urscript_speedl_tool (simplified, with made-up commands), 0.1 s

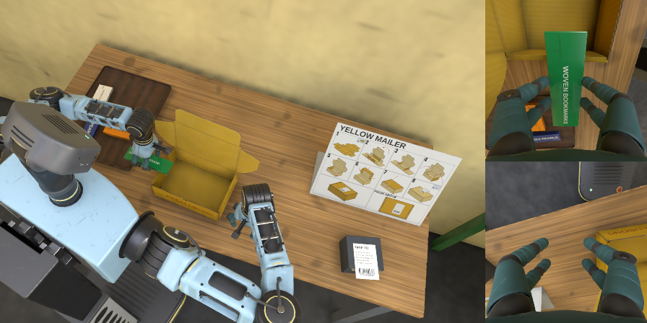R 128 1117 383, 0 100 0, -86 0 52, 50, tips 19 -33 131, 19 33 131, -19 33 131, -19 -33 131. L -199 1167 622, -1 100 0, -35 0 -93, 44, tips 19 29 130, 19 -31 131, -19 -30 131, -19 30 131. Base. Camera 2085, 9 88 47, 99 -10 0

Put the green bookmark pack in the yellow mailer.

right: speedl(in_tool([0.000, -0.004, 0.001, 0.00, 0.00, 0.00]), a=5)
right: rq_move(142)
right: set_thumb([0.000, 0.000, 0.000])
right: set_index([0.000, 0.000, 0.000])
right: set_middle([0.000, 0.000, 0.000])
right: set_ring([0.000, 0.000, 0.000])
left: speedl(in_tool([0.249, -0.010, -0.003, 0.00, 0.00, 0.00]), a=5)
left: rq_move(189)
left: set_thumb([0.000, 0.000, 0.000])
left: set_index([0.000, 0.000, 0.000])
left: set_middle([0.000, 0.000, 0.000])
left: set_ring([0.000, 0.000, 0.000])
set_base([0.000, 0.000, 0.00])
